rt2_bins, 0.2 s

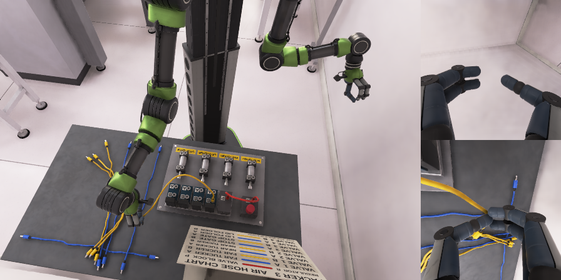R 472 -536 118, 34 0 -94, 88 -35 32, 0, tips 0 -6 130, 12 4 131, -12 4 131. L 391 478 287, 86 -17 -48, -44 21 -87, 31, tips 0 24 129, 12 -24 130, -12 -24 130. Base. Camera 758 -385 1073, -46 21 -86, 38 92 2

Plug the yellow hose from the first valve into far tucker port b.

0 126 128 129 128 128 128 255 128 128 128 128 128 128 128 128 128 126 128 129 128 128 128 192 128 128 128 128 128 128 128 128 128 95 129 128
